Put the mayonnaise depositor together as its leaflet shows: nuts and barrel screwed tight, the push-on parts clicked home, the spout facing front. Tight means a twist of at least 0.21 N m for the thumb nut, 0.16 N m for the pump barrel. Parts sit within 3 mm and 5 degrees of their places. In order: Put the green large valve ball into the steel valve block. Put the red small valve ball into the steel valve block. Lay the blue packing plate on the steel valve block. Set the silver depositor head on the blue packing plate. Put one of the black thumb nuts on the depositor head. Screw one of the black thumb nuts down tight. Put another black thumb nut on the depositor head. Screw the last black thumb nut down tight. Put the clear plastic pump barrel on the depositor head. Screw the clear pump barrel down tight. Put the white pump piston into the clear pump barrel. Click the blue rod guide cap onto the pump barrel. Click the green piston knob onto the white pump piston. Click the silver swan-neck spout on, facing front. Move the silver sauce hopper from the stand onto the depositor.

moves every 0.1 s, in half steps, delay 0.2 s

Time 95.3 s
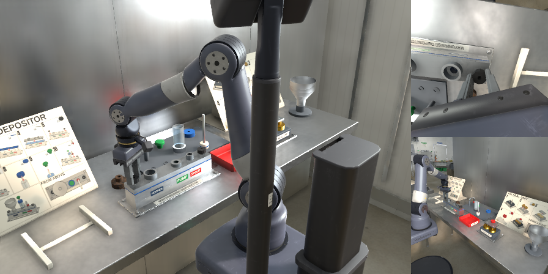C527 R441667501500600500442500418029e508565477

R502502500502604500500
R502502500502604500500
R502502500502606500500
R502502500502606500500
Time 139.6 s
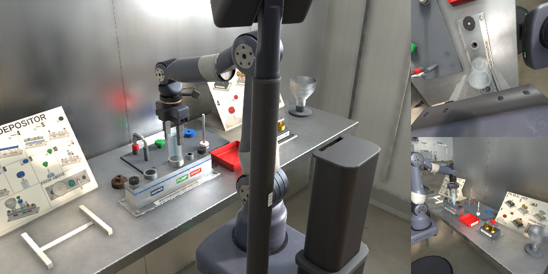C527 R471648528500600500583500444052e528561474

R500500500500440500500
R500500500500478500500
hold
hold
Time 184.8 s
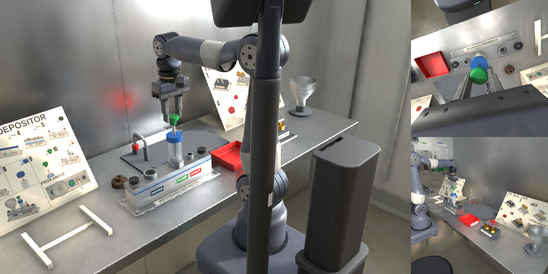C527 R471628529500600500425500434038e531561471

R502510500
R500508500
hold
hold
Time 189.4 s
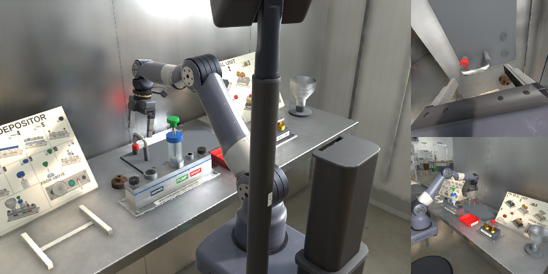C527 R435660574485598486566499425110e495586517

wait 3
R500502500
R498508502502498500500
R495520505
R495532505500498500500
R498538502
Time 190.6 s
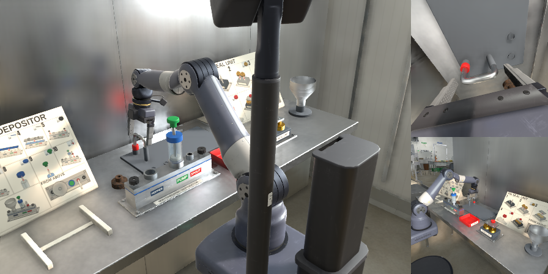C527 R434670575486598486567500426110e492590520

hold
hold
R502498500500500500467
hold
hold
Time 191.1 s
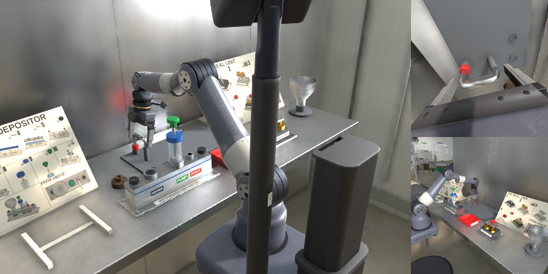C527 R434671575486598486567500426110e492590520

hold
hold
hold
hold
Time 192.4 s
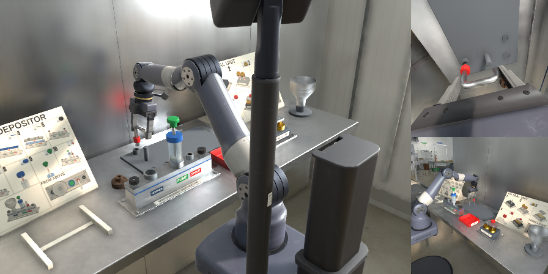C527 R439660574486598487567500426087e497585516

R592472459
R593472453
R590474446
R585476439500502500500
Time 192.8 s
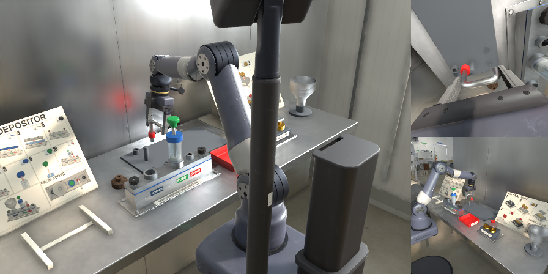C527 R457654565485598487567500426087e509573506

R580476434
R576476433
R571476428498500498500
R568476422
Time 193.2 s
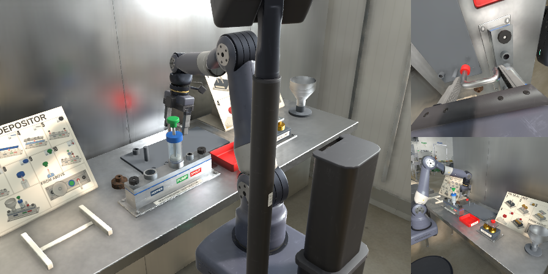C527 R474649551485598487567501425087e522564490

R558484424
R548492432
R532498451
R518502471
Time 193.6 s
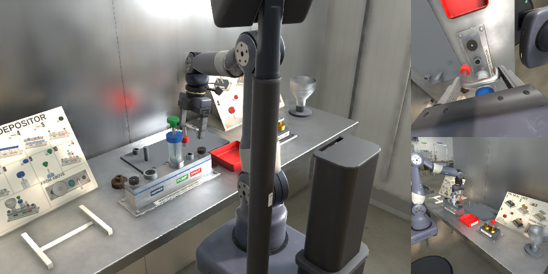C527 R487646535485598487566500425087e532561473

R507502487
hold
hold
hold
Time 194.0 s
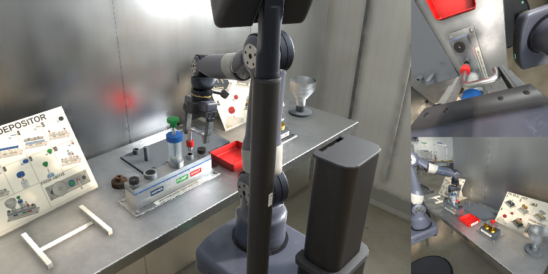C527 R489647531486598487567500425087e533561469

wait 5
R500500502
hold
hold
hold
R500504500
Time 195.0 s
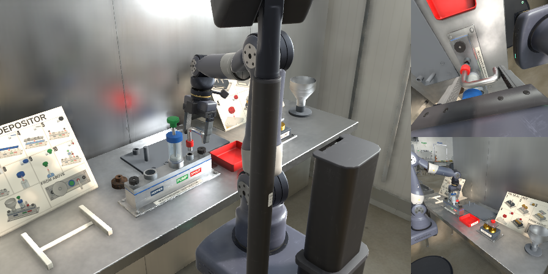C527 R489647531486598487566500425087e533561469

R498508500
R498512500
R498514500
R500516500
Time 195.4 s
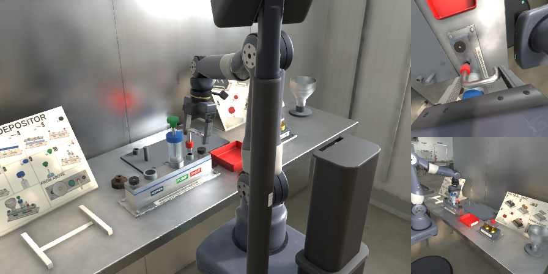C527 R488648531486598487566500425087e533561470

R500514498
R502510498
R500506500
hold
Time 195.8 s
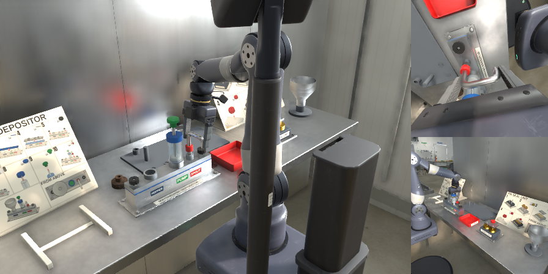C527 R488651531486598487566499425087e532561471

hold
hold
R502502500
R502508500
R500512500
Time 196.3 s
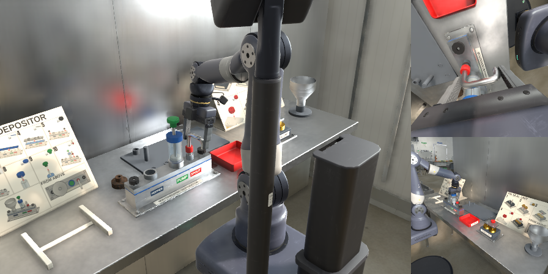C527 R488652531486598487566500425087e532561471

R500516500
R500516500
R500518500
R500522502
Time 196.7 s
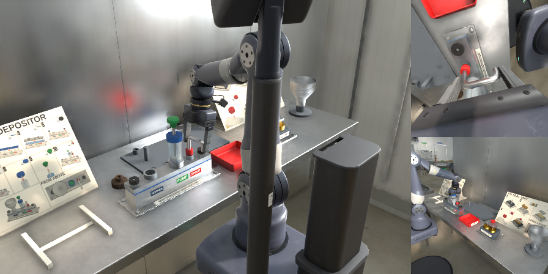C527 R488654531485598487566500425087e532561472

R499522504
hold
hold
hold
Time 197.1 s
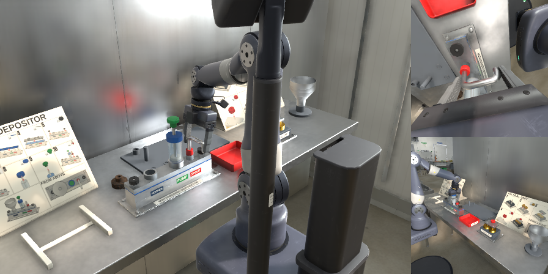C527 R489655531485598486566500425087e532561472

R500516502
R500510502
R500504500500500500500
R502498500
R502496498
R502494500
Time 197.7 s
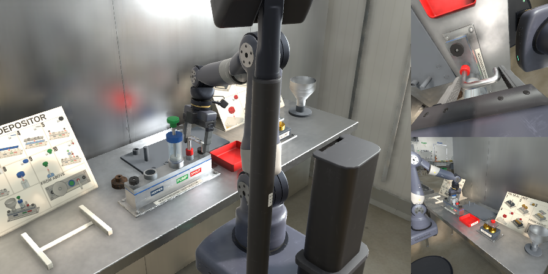C527 R489655531485598486566499425087e532561472

hold
hold
R502494500502500500521
hold
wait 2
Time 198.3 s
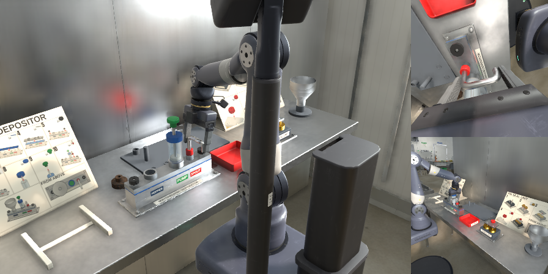C527 R489655531486598486566499425092e532561472

hold
hold
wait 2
R500488498
R500474498
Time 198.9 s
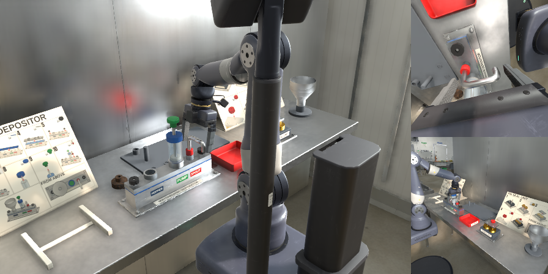C527 R489654531485598487566500425108e532561472

R504454503500502500500
R507442507500508500500
R515446525500526498500
R528458544503544496466
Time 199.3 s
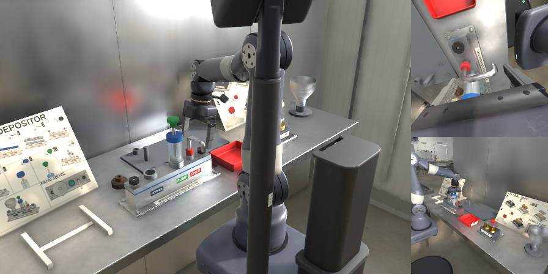C527 R489647531485598487565500424108e534561468

R540482565503562493500
R552498579504578491500
R557510584504584489500
R559512585502584488500
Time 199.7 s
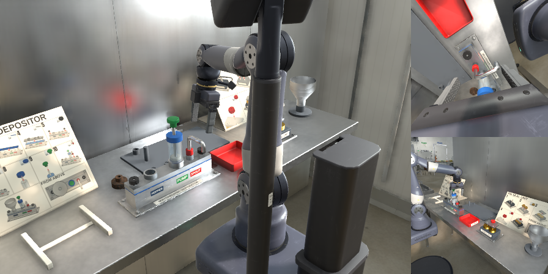C527 R496640542486599494532499405088e533561471

R557510584500586488500
R557510583498586487500
R556510578498582489500
R549510571498572491500
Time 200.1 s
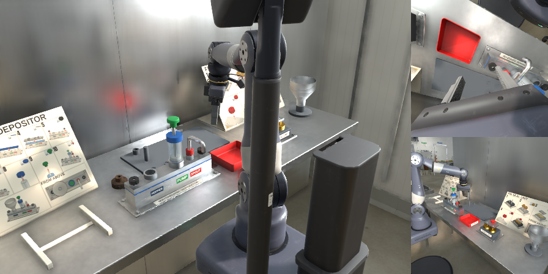C527 R508642560493600502469499405074e531562483

R537508552497554493500
R524504531497534495500
R511500514498518498500
hold
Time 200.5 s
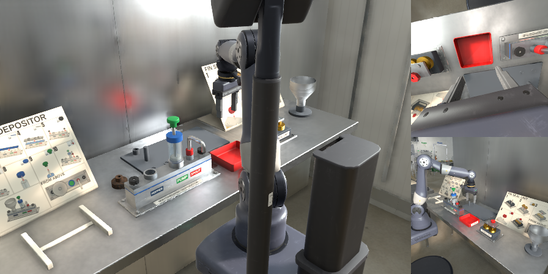C527 R518644573499600500429500430074e530565494

hold
hold
hold
R500500498
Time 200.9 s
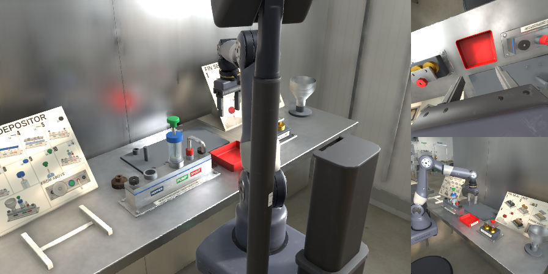C527 R519644575500600500425500434074e530565495

hold
R500500498
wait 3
B500495500
B501485500
B502473500
B502463500
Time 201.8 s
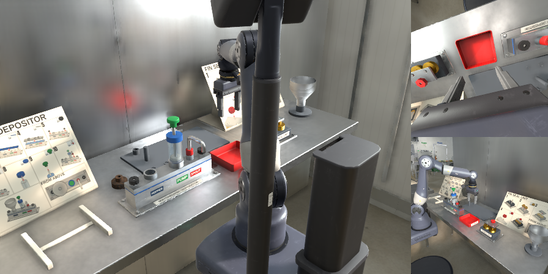C527 R519644575500600500425500434074e532565496

B502455500
B503447500
B503442499
B504436500
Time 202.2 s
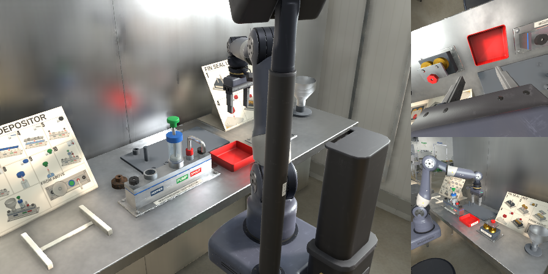C527 R532644587500600500425500434074e545565510

B504433500
B504433500
B503435500
B503437500
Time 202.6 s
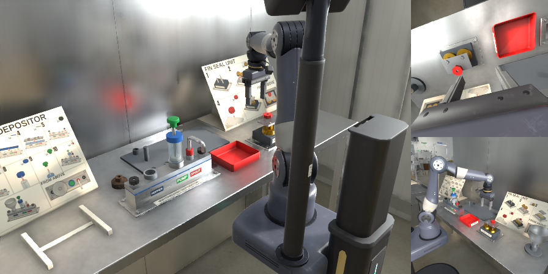C527 R552644607500600500425500434074e566565530

B503441499
B503449499
B503457500
B502465500
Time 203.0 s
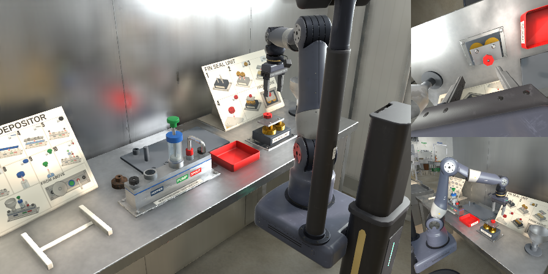C527 R571644626500600500425500434074e584565548

R498498498 B501475500
B501487500
hold
hold
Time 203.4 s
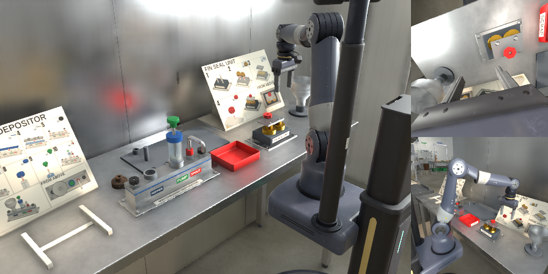C527 R581644636500600500425500434074e592565556

hold
hold
R510500512
R519500526
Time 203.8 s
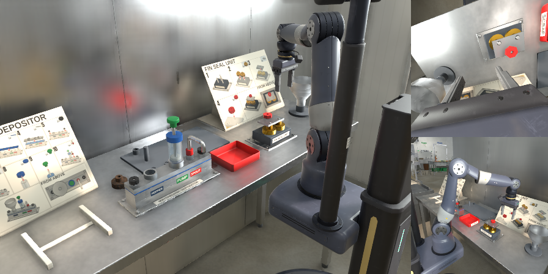C527 R580644636500600500425500434074e592565556

R536500548
R548500566
R556502578
R559500583
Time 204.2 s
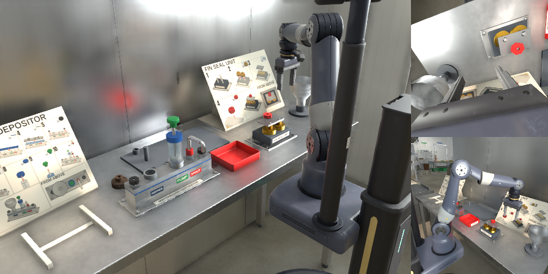C527 R586644644500600500425500434074e593568564

R561500585
R561500585
R556500578
R553502574502502500500
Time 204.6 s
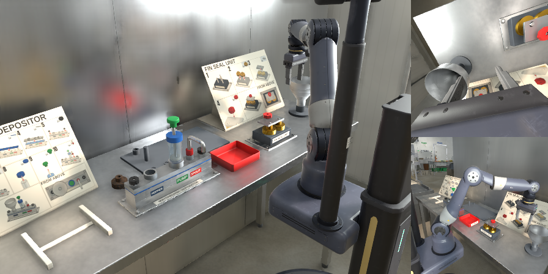C527 R599644662500600499425499434074e597577581

R538502554
R526500534
R511498514
R504498503
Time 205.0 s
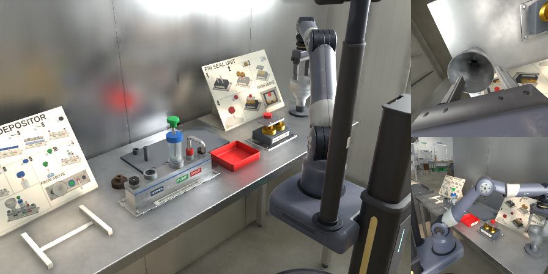C527 R609644676499600500425499434074e602588593

hold
hold
hold
hold
R502502500
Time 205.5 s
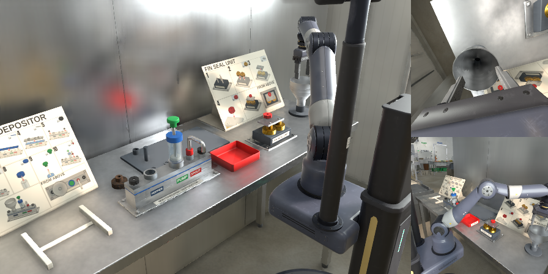C527 R610644677500600500425500434074e602588594

R505508505
R507518505
R505528505
R504534503
R502534500500500498500
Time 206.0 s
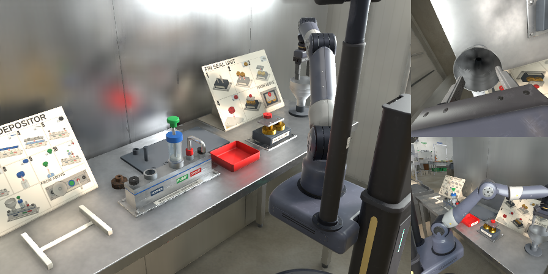C527 R611647679500600500425500434074e602590595

R500526498
R498516498
R500506498500500500500
R500500498500500500520
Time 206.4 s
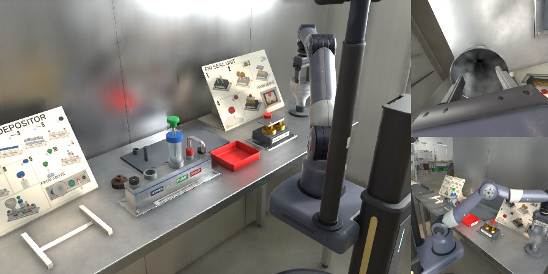C527 R611654679500600500425500434074e602590596

hold
hold
hold
hold
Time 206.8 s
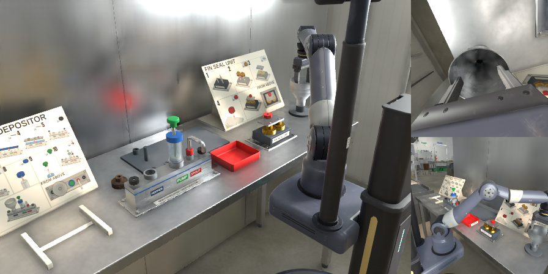C527 R611654679500600500425500434090e602590596

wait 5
R500490498
R500482498
R501466496
R497452493
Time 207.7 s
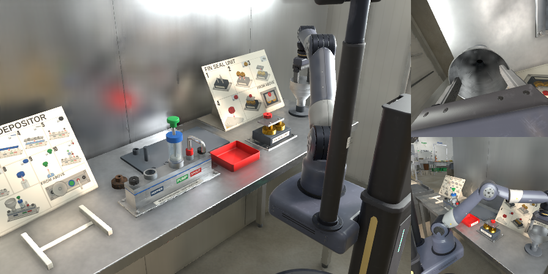C527 R611653679500600500425500434091e602590596

R487442483
R473440470
R459448449
R446456432
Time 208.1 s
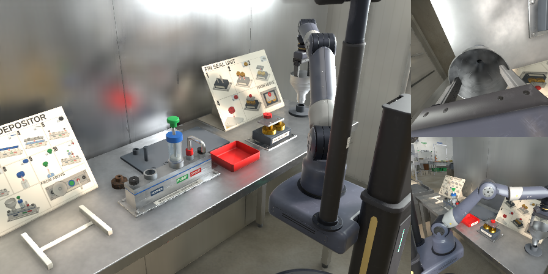C527 R609643677500600500425500434091e601587592

R436460420
R435464416
R437466416
R437466414
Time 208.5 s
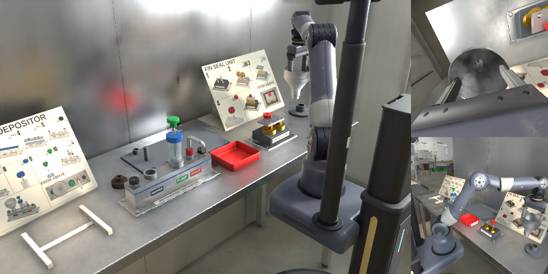C527 R597635662500600500425501434091e595574576

R438468412
R440470411
R440474411
R440478411
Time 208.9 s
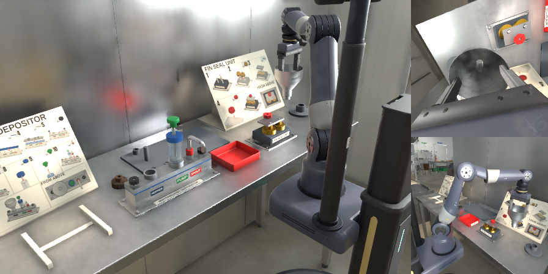C527 R583629644501600500425501434091e592566558

R440478409
R440480409
R440480409
R442480411
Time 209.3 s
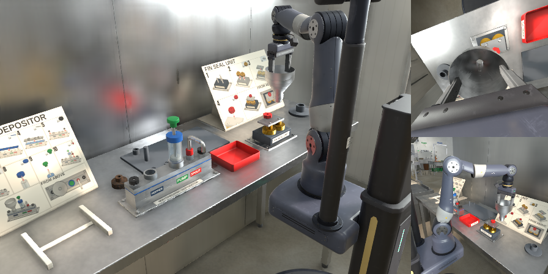C527 R570625625501600500425501434091e592562542

R440480409
R440480409
R442480409
R440482409
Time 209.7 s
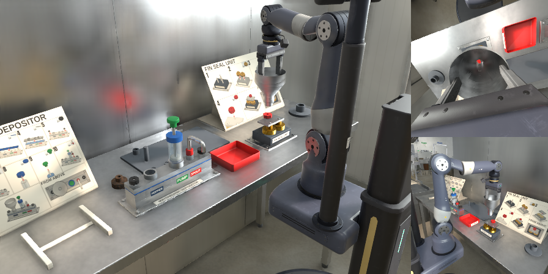C527 R557621605501600500425501434091e595561529

R440482411
R438482410500500502500
R438480410
R438480410
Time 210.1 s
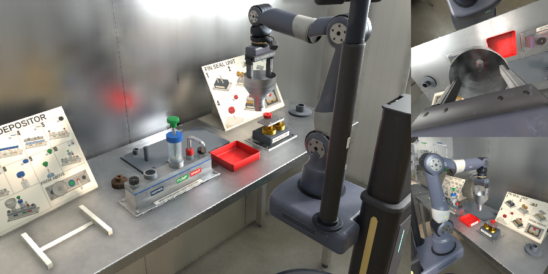C527 R544618585501600500425501434091e601561524

R438482412
R436482412
R434482412
R433482414
